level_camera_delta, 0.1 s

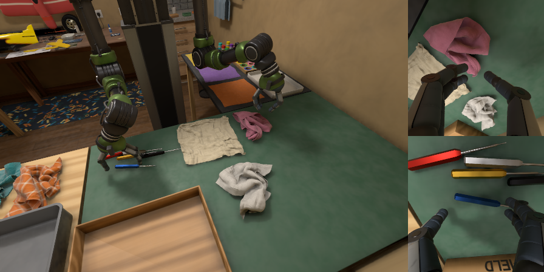R -333 561 434, 0 100 0, 96 0 29, 105, tips 0 -61 145, 12 60 147, -12 60 147. L 237 458 629, 0 100 0, 85 0 -52, 28, tips 0 23 145, 12 -22 146, -12 -22 147. Base. Camera 600, -3 70 72, 100 4 0

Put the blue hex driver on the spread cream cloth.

R500500501500504500499t500500501i500500500m500500500 L500500500500500500501t500500500i500499500m500500500 B500500500
